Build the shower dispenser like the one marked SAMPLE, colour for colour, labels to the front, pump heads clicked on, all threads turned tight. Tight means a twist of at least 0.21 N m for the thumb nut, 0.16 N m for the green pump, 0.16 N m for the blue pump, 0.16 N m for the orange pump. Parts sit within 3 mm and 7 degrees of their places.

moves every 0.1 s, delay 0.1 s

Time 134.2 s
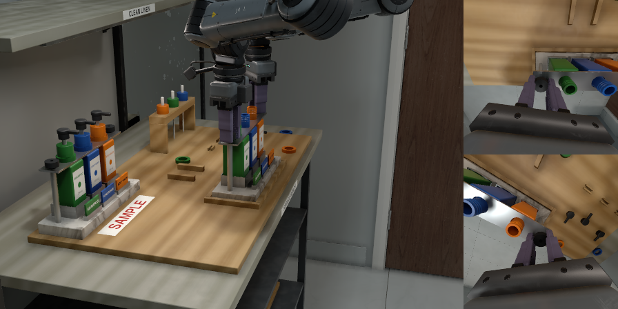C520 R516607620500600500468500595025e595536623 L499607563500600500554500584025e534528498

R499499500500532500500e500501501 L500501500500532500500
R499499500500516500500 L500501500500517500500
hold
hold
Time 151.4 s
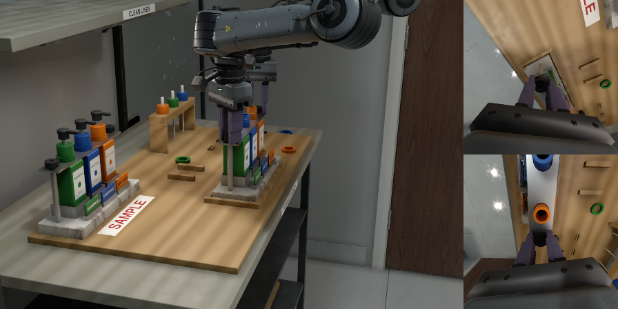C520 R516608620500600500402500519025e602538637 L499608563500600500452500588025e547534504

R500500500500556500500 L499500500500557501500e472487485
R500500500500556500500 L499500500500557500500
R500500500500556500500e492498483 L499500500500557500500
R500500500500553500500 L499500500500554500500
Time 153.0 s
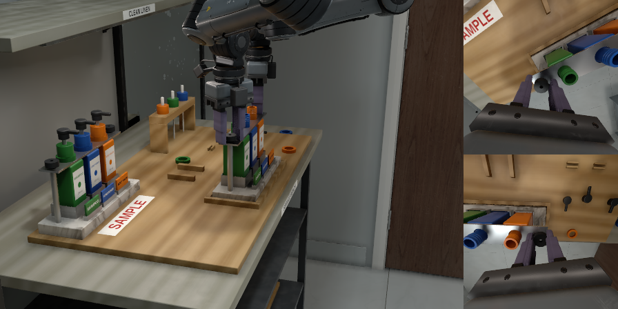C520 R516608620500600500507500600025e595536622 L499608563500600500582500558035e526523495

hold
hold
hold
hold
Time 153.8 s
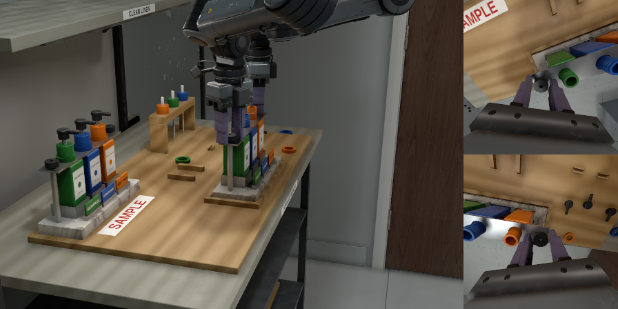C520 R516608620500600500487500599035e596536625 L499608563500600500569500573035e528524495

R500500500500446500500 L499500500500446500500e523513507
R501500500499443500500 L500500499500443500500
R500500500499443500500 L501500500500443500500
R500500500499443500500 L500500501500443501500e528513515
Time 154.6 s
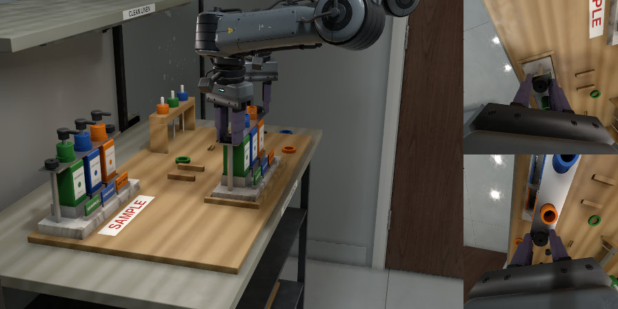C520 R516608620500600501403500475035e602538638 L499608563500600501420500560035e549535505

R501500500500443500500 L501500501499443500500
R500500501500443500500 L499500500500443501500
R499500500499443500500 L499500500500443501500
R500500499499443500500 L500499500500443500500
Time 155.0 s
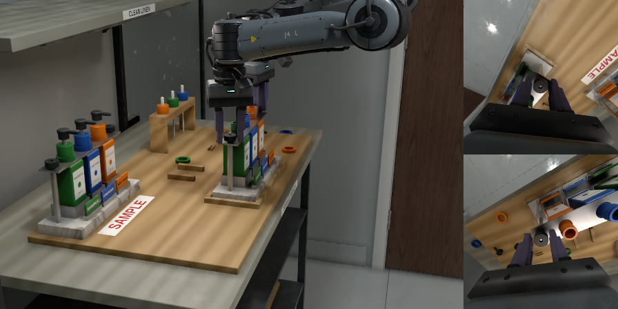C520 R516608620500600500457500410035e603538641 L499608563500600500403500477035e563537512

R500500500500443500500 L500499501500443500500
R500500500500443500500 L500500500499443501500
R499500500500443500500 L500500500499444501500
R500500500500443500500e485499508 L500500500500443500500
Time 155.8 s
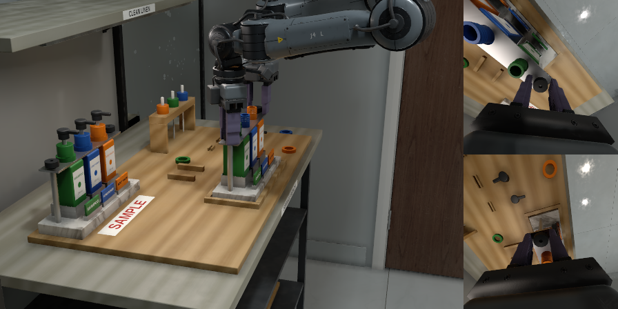C520 R516608619500600500596500473035e594537648 L499608563500600500540500408035e574537515

R500500501500443500500 L499500501500444500500
R500500500500443499500 L500500500500444500500
R500500500500443499500 L500500499499443500500
R500500500500443500500 L500500500499443500500
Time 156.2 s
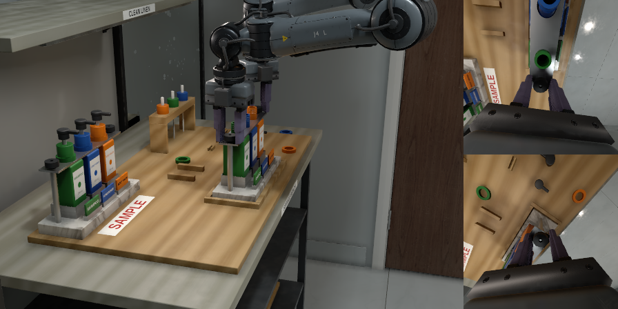C520 R516608619500600501582500557035e584534657 L499608563500600500596500471035e576537519

R500500501500447500500e480488520 L499500501500446500500
R500500500499456499500 L500500500500455500500
R500500499499469499500 L501500499499468500500e498500502
R500500500500485500500 L500500499499485500500
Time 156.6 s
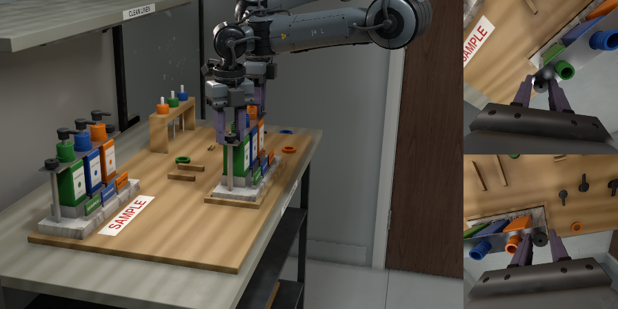C520 R516608620500600500523500597035e575529666 L499608563500600501590500543035e575537524

R500500499500496500500 L500500499
L500500500500500500500
hold
R500500500500500500465 L500500500500500500465
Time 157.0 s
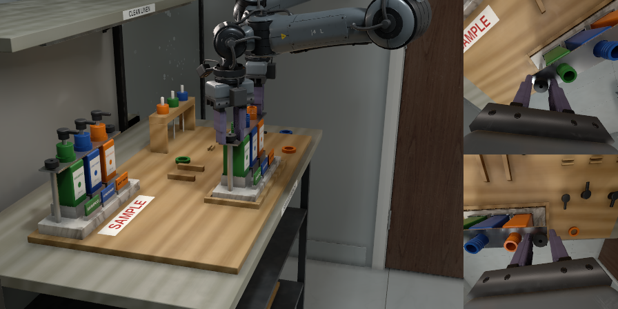C520 R516608620500600500515500599035e573528667 L499608563500600500586500550035e574537523

hold
hold
hold
hold
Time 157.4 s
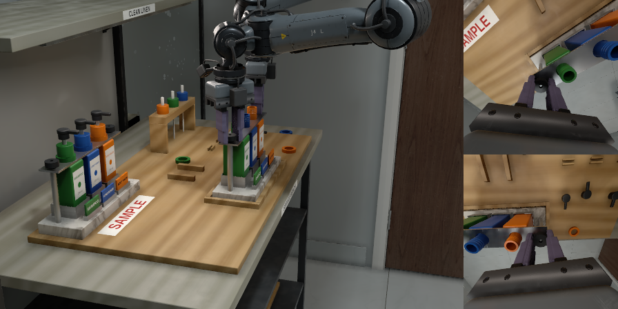C520 R516608620500600500515500599026e573528667 L499608563500600500586500550026e574537523

hold
R500500500500505500500 L500500500500506500500
R500500500500518500500 L500500500500518500500
R500500500500533500500 L500500500500532500500
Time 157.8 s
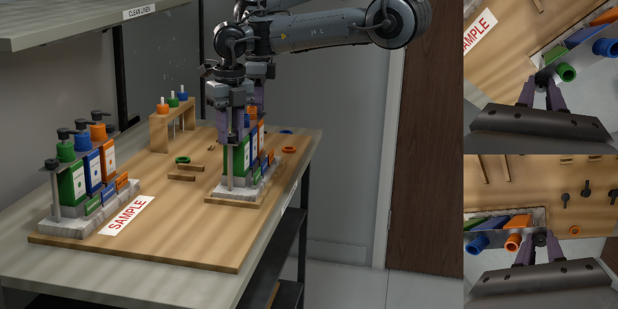C520 R516608620500600500522500598025e574528667 L499608563500600500590500544026e574537523

R500500500500545500500e518511483 L500500500500545500500
R500500500500552500500 L500500500500553500500
R500500500500555500500 L500500500500555500500
R500500500500555500500 L500500500500556500500
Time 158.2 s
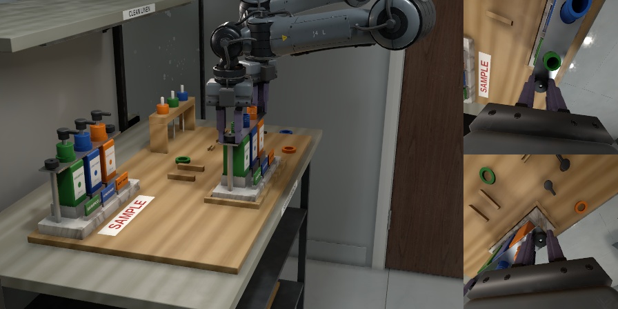C520 R516608620500600500579500561025e580532660 L499608563500600500597500476025e575537519

R500500500500555500500 L500500500500556500500
R500500500500555500500 L500500500500556500500
R500500500500555500500 L500500500500555500500
R500500500500555500500 L500500500500555500500
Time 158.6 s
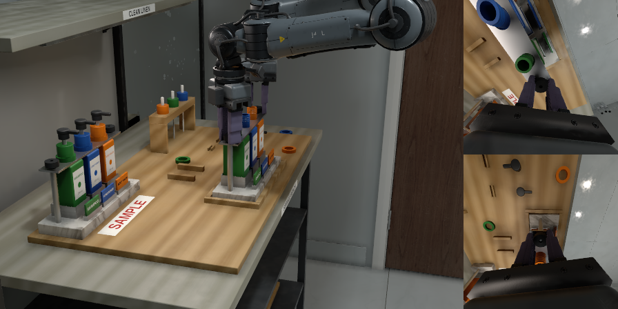C520 R516608620500600500598500481025e590536650 L499608563500600500547500412025e575537516

R500500500500555500500 L500500500500556500500
R500500500500555500500 L500500499500556500500
R500500500500555500500 L500500499500556500500
R500500500500555500500 L500500499500555500500
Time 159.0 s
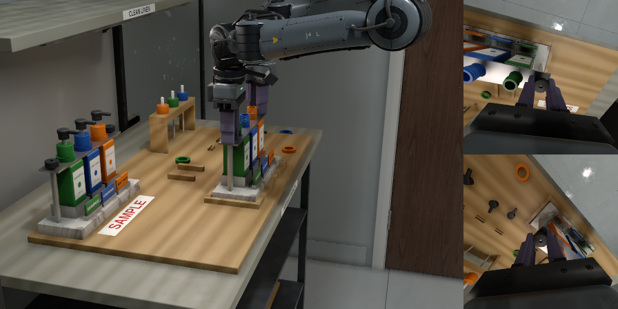C520 R516608620500600500551500414025e597537645 L499608563500600500465500406025e572537514

R500500500500555500500 L500500499500556500500
R500500500500555500500 L500500499500556500500e483501497
R500500500500554500500 L500500499500555500500
R500500500500555500500 L500500499500555500500
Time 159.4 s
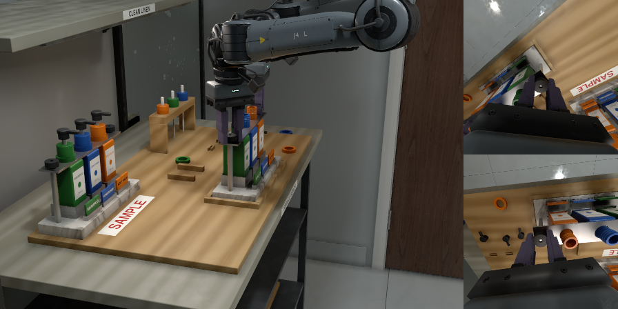C520 R516608620500600500470500405025e602538642 L499608563500600500407500464025e567537512

R500500500500555500500 L500500499499556500500
R500500500500552500500 L499500499499554500500
R500500500500547500500 L499500499500548500500
R500500500500544500500 L499500499500544500500
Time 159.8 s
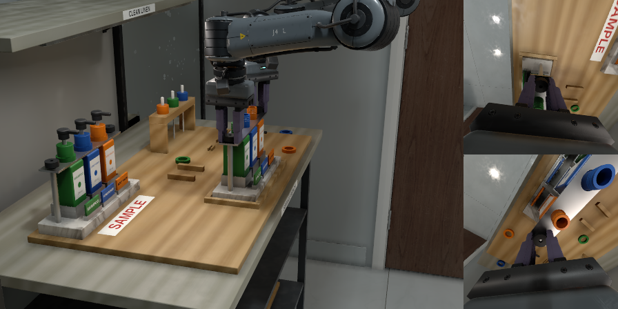C520 R516608620500600500411500455025e603538639 L499608563500600500409500542025e557536509

R500500500500543500500 L499500499500544501500
R500500500500543500500 L499500499500544501500
R500500500500543500500 L499500499500544501500
R500500500500537500500 L499500499500537500500
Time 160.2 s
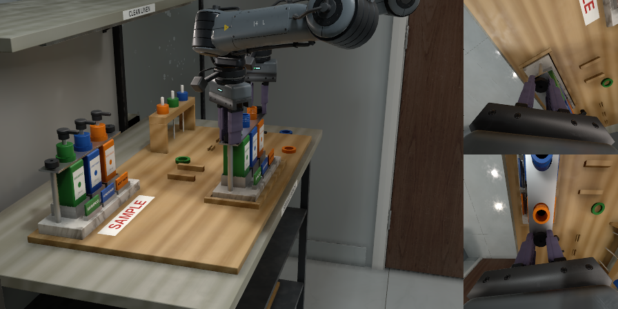C520 R516608620500600500401500516025e602538636 L499608563500600500452500588025e546533503

R500500500500522500500 L499500499500522500500
hold
hold
R500500499500502500527 L501500500499502500511
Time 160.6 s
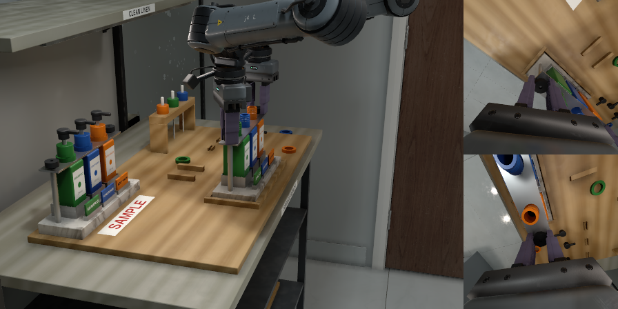C520 R516608620500600500408500540025e601538635 L499608563500600500475500597026e540531500

hold
L501500500500502500500
hold
R500500500
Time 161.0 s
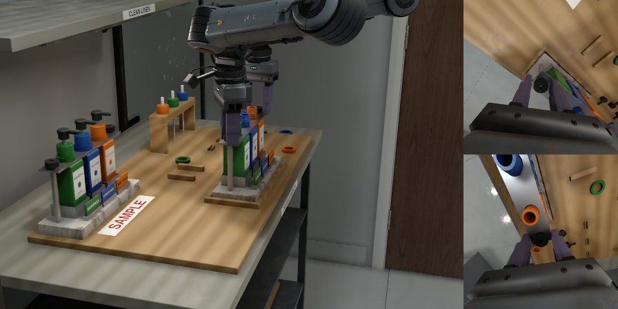C520 R516608619500600500409500541049e601538634 L499608563500600500476500597037e540531500

hold
R500499500
R500490500 L500500500500493500500
R499478501500498500500 L500500500500482500500
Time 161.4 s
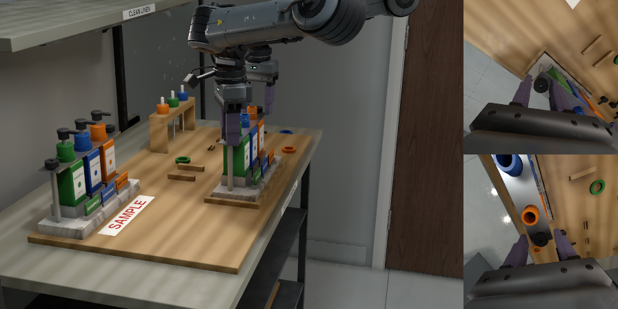C520 R516607619500600500409500542052e601538634 L499608563500600500475500597037e540531500

R495469505500488500500 L500500501500472500500e517507509
R491467509500475500500 L499499501500464500500
R488480512500467500500 L500500500500460500500
R487499512500464500500 L500500499500459500500
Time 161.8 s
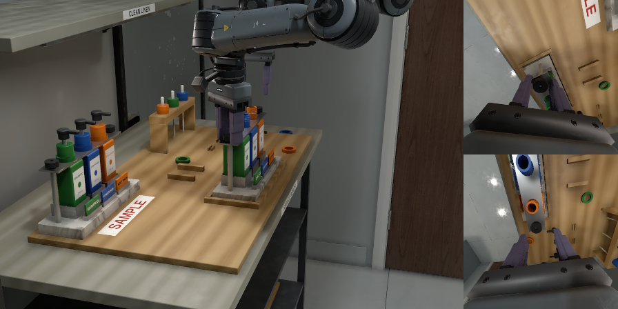C520 R513594622500600500401500517052e600538642 L499608563500600500435500576037e546534503

R487514511500463500500 L501500499499459500500
R486522511500463500500 L500499500499459500500
R486528512500464500500 L500499501500459501500
R487531512500464500500 L500500500500459501500
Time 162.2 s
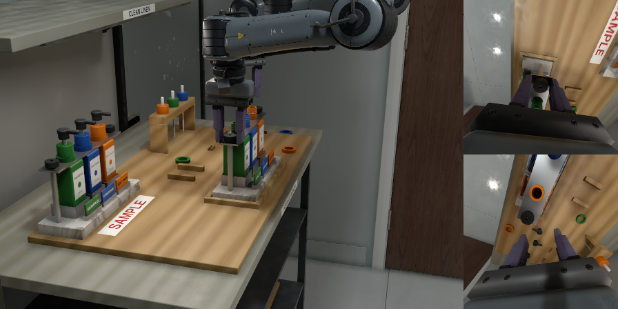C520 R507601627500600500408500462052e597538639 L499608563500600500403500522037e556536510

R488533512500463500500 L500500499500459500500
R486534512500464501500 L499498500500460500500
R487533512500465501500 L500488500500466500500
R488532511500466500500e475495516 L502476497500474500500
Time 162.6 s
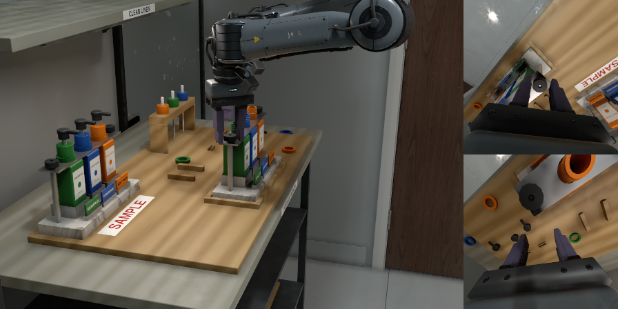C520 R501616633500600500442500419052e590537639 L499607563500600500407500462037e565537513

R491528509500475500500 L508475478500484500500
R494522506500486500500 L515483455
R499514500499493500500 L521491441499499500500
R500505500 L521496442499499500500
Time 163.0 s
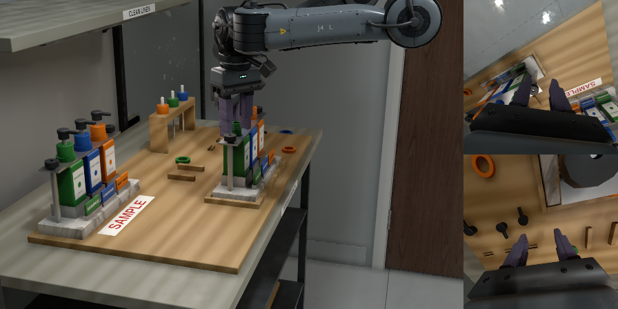C520 R498628636501600500471500404052e580535644 L504598550500600501417501444037e580536521

L516502456
L510508472
L504508486
hold
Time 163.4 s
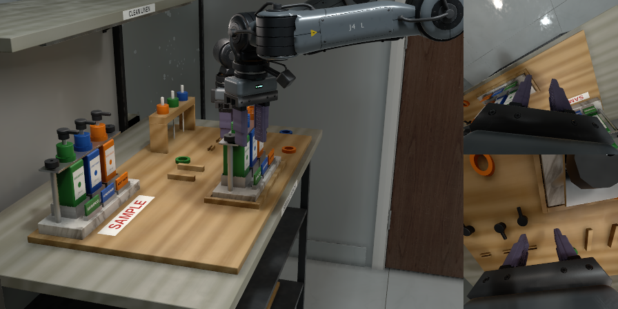C520 R498628636500600499472500404052e579535644 L510599533500600500418500443037e591534521

hold
hold
hold
B505504500
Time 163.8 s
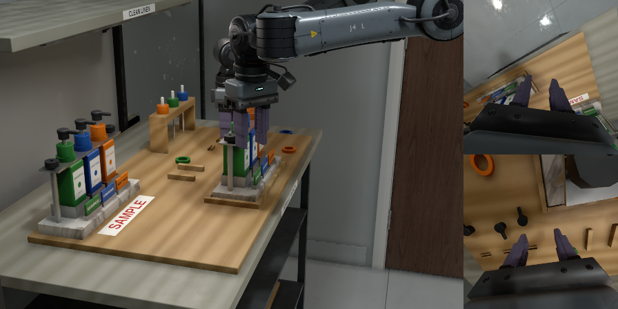C520 R498628636500600500472500404052e579535644 L510600532500600500418500443037e591533519

L500500500 B516512500
B529522500
B539529500
B542531500
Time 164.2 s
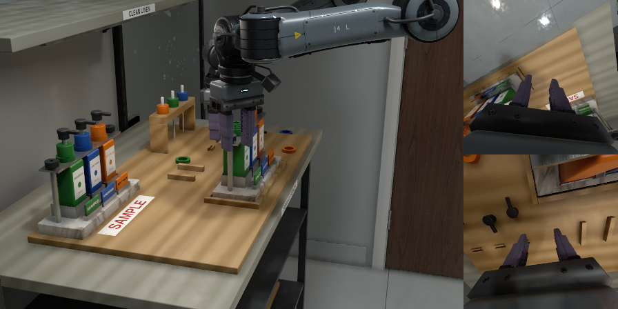C520 R488628632500600500472500404052e572535641 L500600529500600500418500443037e583533516

B540529500
B533525501
B522517501
hold
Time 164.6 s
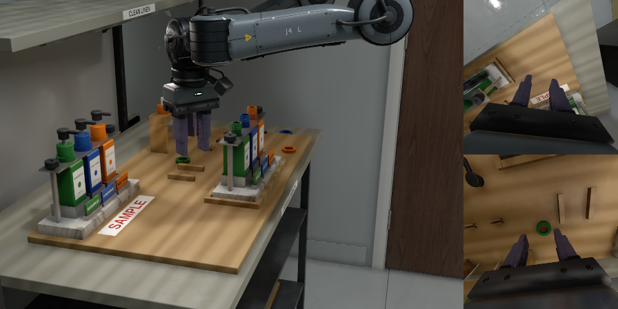C520 R468628625500600500472499404052e551535634 L480600522500600500418500443037e563534509

hold
hold
hold
hold
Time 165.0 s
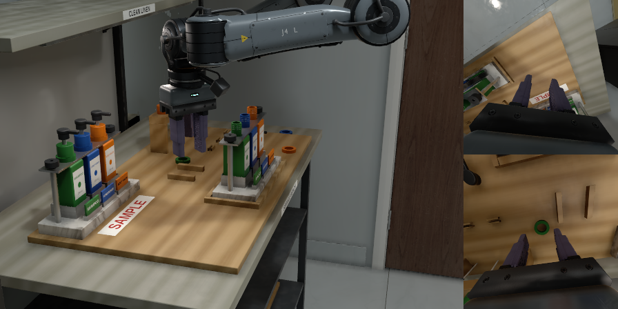C520 R468628625500600500472500404052e549535633 L480600522500600500418500443037e560534508

hold
hold
hold
R499510500
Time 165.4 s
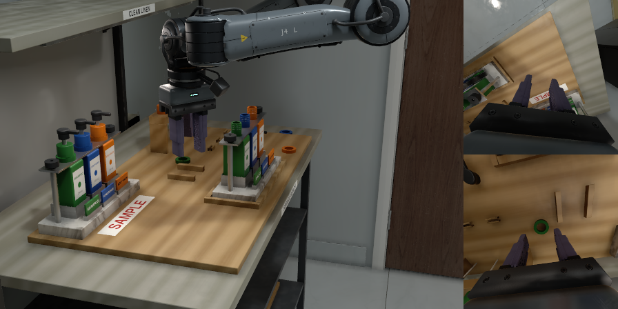C520 R468628625500600500472500404052e549535633 L480600522500600500418500443037e561534508

R499520500
R498526499
R498527499
R499523500
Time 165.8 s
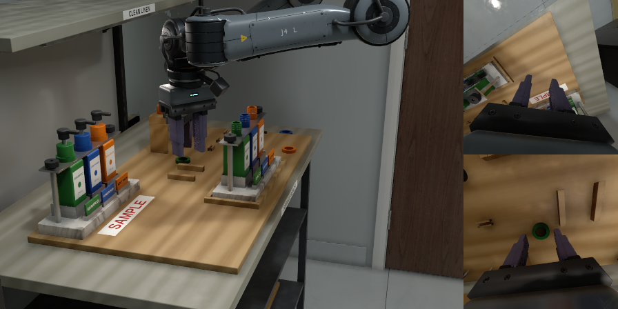C520 R467637625500600500472500404052e544533633 L479600522500600500418500443037e560534508

R500517501
R500509500
hold
hold
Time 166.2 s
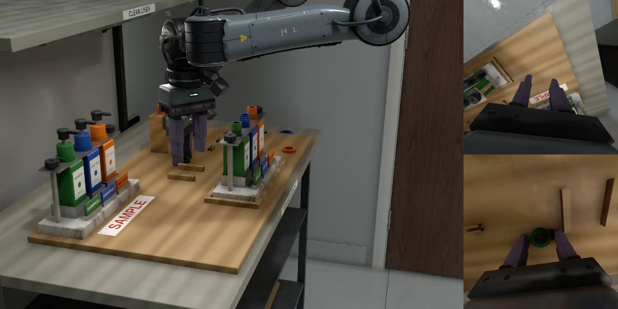C520 R467643625500600500472500404052e536530632 L479600521500600500418500443037e560533508

R500500500501500500460
R500500500501500500460
R500500500500500500460
hold
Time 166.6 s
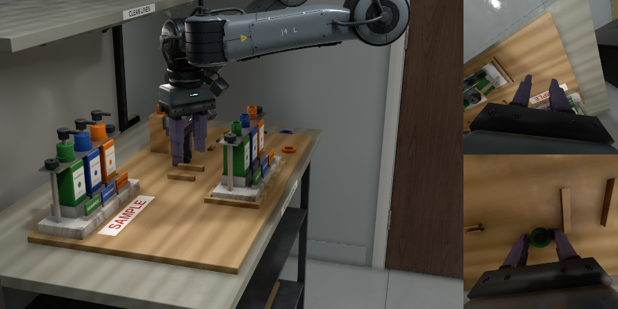C520 R467643625500600500472500404051e536530631 L479600521500600500418500443037e560534508

R500500500500500500460
R500500500500500500490
R500498500500500500490
R501488499500500500490
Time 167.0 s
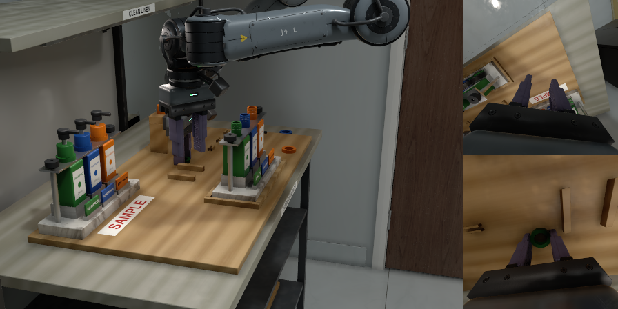C520 R467643625500600500472500404038e536530632 L479600522500600500418500443037e560534508

R503476495500499500500
R511466486500496500500
R518460475500493500500
R523459468500491500500
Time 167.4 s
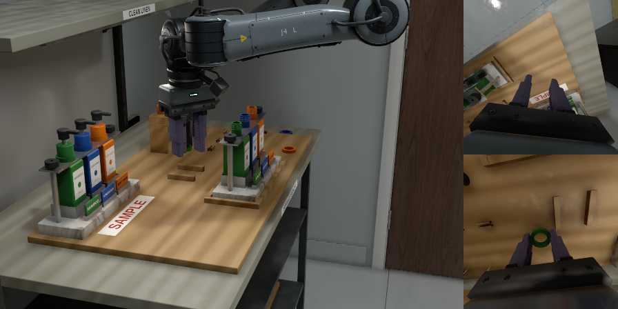C520 R470631621500600500476500403038e547534632 L479600522500600500418500443037e560534508

R524460465500490499500
R524460466500490499500
R524459465500490500500
R525460465500490500500
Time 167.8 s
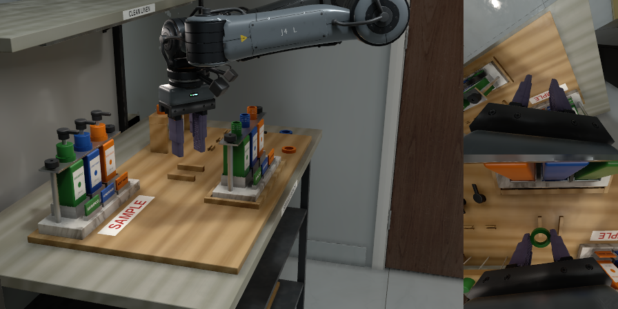C520 R480613606499600500490500401038e563537631 L479600522500600500418500443037e560534508

R526462465500490499500
R527465462500489499500
R528470460500488499500
R529485459499488499500
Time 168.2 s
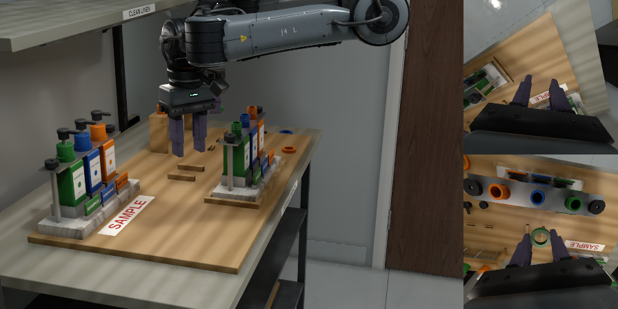C520 R491597590500600501506501400038e572538630 L479600522500600500418500443037e560534508

R528500460499488500500
R520510471500491500500
R510514485
R503510494
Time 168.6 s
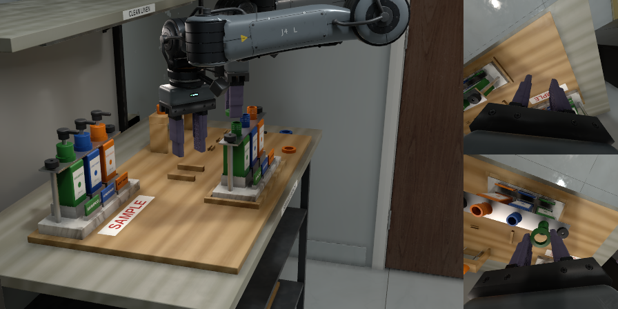C520 R501597576500600501521501402038e573538630 L480600521500600500418500443037e560534508

R501504498499499500500
hold
R500500501500500500500
hold
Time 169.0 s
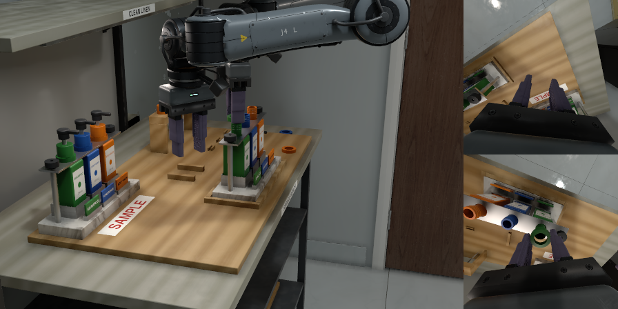C520 R502599575500600500522500402038e573538630 L479600522500600500418500443037e560534508

hold
hold
R500501500
R500503500
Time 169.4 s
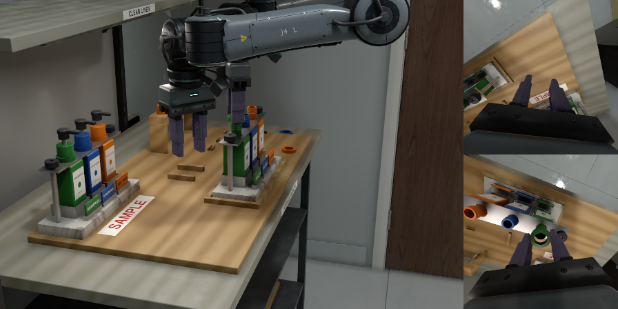C520 R502599575500600500521500402038e573538630 L479600522500600500418500443037e560534508

R500504500
R500504500
R500503500500496500500
R500503500500489500500
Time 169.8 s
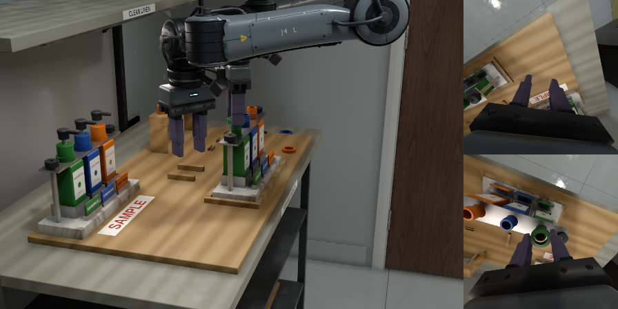C520 R502601575500600500522500402038e573538630 L479600522500600500418500443037e560534508

R500502500500483500500
R500502500500482500500
R500502500500486500500
R500504500500493500500
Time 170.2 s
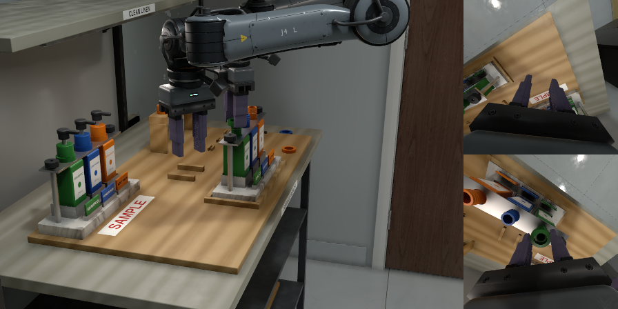C520 R502602575500600500544500410038e572538630 L479600522500600500418500443037e560534508

R500505500
R501506500
R501506500
R500506500
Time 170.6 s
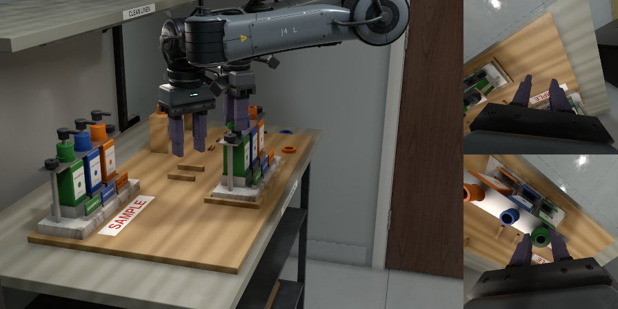C520 R502604575500600500548500412038e571538631 L479600522500600500418500443037e560534508

R499505500
R500505500
R500506500
R500506500
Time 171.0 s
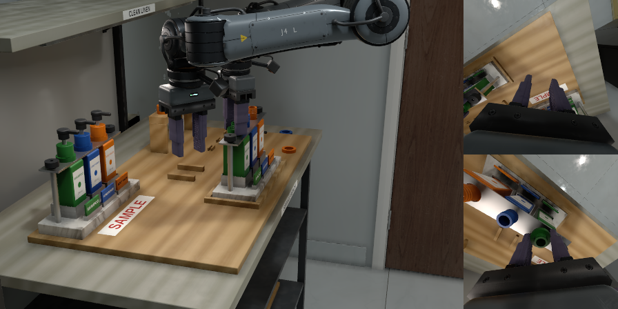C520 R502607575500600500548500412038e570538631 L479600522500600500418500443037e560534508

R500505500
hold
hold
R500501500500500500514
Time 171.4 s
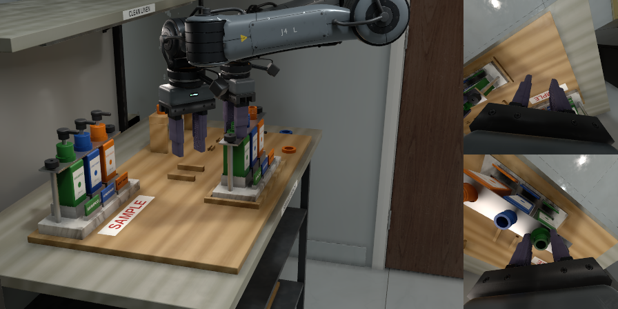C520 R502608575500600500548500412038e570538632 L479600522500600500418500443037e560533508

hold
hold
hold
hold
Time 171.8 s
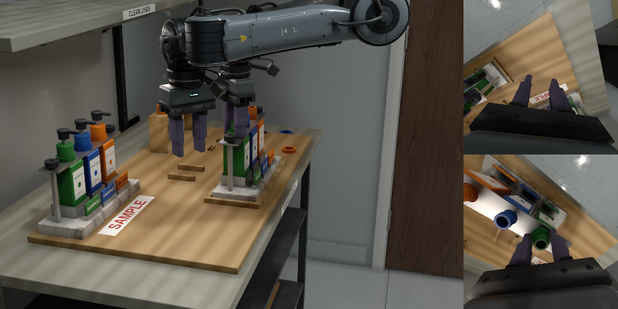C520 R502608575500600500547500412043e570538632 L479600522500600500418500443037e560533508

hold
R501495499
R501482499
R502471507500503500500
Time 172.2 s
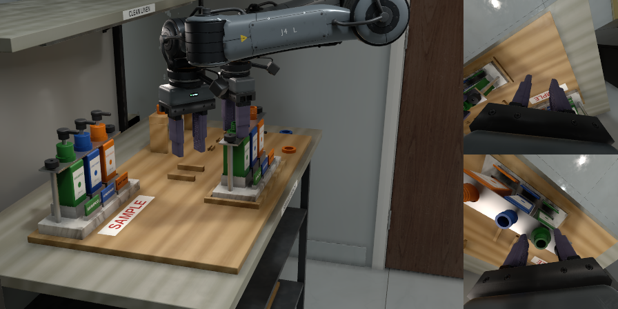C520 R502606575500600500548500412052e570538631 L479600522500600500418500443037e560534508

R507469524500511500500
R514476542500518500500
R519488555501523500500
R520496560501526500500
